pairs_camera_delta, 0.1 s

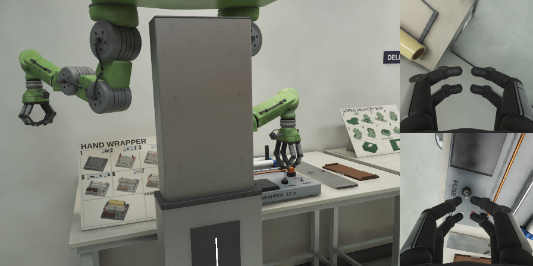R 346 123 1298, 4 99 15, -53 -11 84, 14, tips 19 -15 147, 18 15 147, -18 15 146, -18 -15 147. L -640 -27 1321, 4 99 15, -61 15 -78, 14, tips 18 15 131, 18 -15 131, -18 -15 130, -18 15 131. Base. Camera 462, -4 -99 -15

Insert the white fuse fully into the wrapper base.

R: grip=+20 thumb thumb_x=+0 thumb_y=-18 thumb_z=+4 index index_x=+0 index_y=+17 index_z=+4 middle middle_x=+0 middle_y=+17 middle_z=+4 ring ring_x=+0 ring_y=-19 ring_z=+4 | L: position x=+0 y=+0 z=+0 thumb thumb_x=+0 thumb_y=+0 thumb_z=+0 index index_x=+0 index_y=+0 index_z=+0 middle middle_x=+0 middle_y=+0 middle_z=+0 ring ring_x=+0 ring_y=+0 ring_z=+0 | base forward=+0 left=+0 turn_left=+0.0
